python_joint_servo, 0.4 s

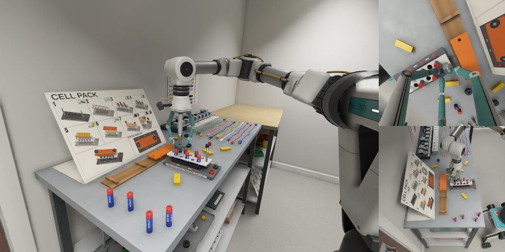R joints 118 45 -108 100 -79 87 -61, 532 -176 67, 1 -7 -100, 40 -92 7, 19, tips 0 -16 200, 14 8 200, -14 8 200. Torso joints 257. Base. Camera 278 393 325, 35 -90 -27, -93 -37 5
arm.servo_j([2.057, 0.790, -1.888, 1.750, -1.386, 1.520, -1.066])
arm.gripper.move(0.019)
arm.move_thumb(0.000, -0.016, 0.200)
arm.move_index(0.014, 0.008, 0.200)
arm.move_middle(-0.014, 0.008, 0.200)
torso.move(0.257)
base.move(0.000, 0.000, 0.000)

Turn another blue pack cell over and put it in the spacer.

arm.servo_j([2.074, 0.678, -1.824, 1.605, -1.222, 1.610, -0.981])
arm.gripper.move(0.020)
arm.move_thumb(0.000, -0.015, 0.199)
arm.move_index(0.015, 0.008, 0.200)
arm.move_middle(-0.014, 0.008, 0.199)
